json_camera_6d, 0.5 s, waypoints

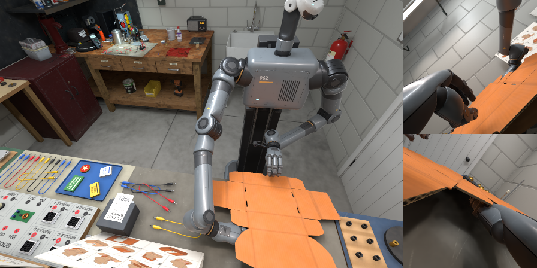R 142 425 775, 34 72 61, 91 -9 -40, 28, tips 58 103 73, 33 142 97, 6 153 101, -22 144 97. L 321 183 892, -12 97 -21, 18 23 96, 12, tips 17 -34 123, 25 -63 124, 6 -62 124, -14 -62 121. Base. Camera 831, -4 -71 -70
{"right": {"position": [0.142, 0.425, 0.775], "rotation": [0.233, -0.689, 0.686, 0.912, -0.090, -0.401], "gripper": 0.028, "thumb": [0.058, 0.103, 0.073], "index": [0.033, 0.142, 0.097], "middle": [0.006, 0.153, 0.101], "ring": [-0.022, 0.144, 0.097]}, "left": {"position": [0.321, 0.183, 0.892], "rotation": [-0.976, -0.079, 0.202, 0.180, 0.226, 0.957], "gripper": 0.012, "thumb": [0.017, -0.034, 0.123], "index": [0.025, -0.063, 0.124], "middle": [0.006, -0.062, 0.124], "ring": [-0.014, -0.062, 0.121]}, "base": [0.000, 0.000, 0.000]}

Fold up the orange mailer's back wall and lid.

{"right": {"position": [0.142, 0.425, 0.775], "rotation": [0.236, -0.688, 0.686, 0.911, -0.089, -0.402], "gripper": 0.028, "thumb": [0.058, 0.103, 0.073], "index": [0.033, 0.142, 0.097], "middle": [0.006, 0.153, 0.101], "ring": [-0.022, 0.144, 0.097]}, "left": {"position": [0.269, 0.247, 0.820], "rotation": [-0.985, -0.094, 0.141, 0.134, 0.079, 0.988], "gripper": 0.000, "thumb": [0.017, -0.039, 0.123], "index": [0.025, -0.055, 0.124], "middle": [0.006, -0.053, 0.125], "ring": [-0.013, -0.052, 0.121]}, "base": [0.000, 0.000, 0.001]}
